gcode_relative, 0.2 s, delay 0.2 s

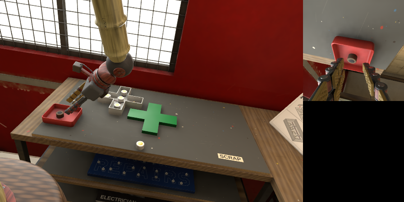R 521 -25 90, 20 63 -75, -97 3 -24, 40. Camera -134 -265 546, 85 -6 -52, 1 -99 13

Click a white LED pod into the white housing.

G91 G1 X-14.8 Y-39.3 Z-1.0 A-6.5 B-1.0 C5.1 S54.3
